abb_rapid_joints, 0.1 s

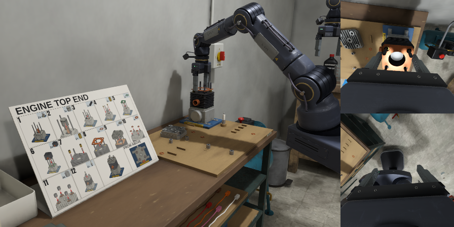R joints -14 5 20 99 -18 88 36, 340 -125 1210, 0 0 -100, 0 -100 0, 110. L joints 17 39 1 63 -21 73 26, 559 410 1042, 0 1 -100, 60 -80 0, 85. Torso joints 576. Base. Camera -724 959 1298, 92 -28 -27, -29 -96 0
T_ROB_R: MoveAbsJ [-14.0,4.8,19.7,99.4,-18.2,87.7,36.4], vmax, fine, tool0;
T_ROB_R: g_MoveTo 110.0;
T_ROB_L: MoveAbsJ [17.0,38.6,1.1,62.9,-21.2,73.3,25.7], vmax, fine, tool0;
T_ROB_L: g_MoveTo 85.0;
Set_torso [576.2];
Set_base [0.0,0.0,0.0];

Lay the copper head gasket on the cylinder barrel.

T_ROB_L: MoveAbsJ [17.2,38.9,1.0,63.2,-21.2,72.8,25.7], vmax, fine, tool0;
T_ROB_L: g_MoveTo 73.5;
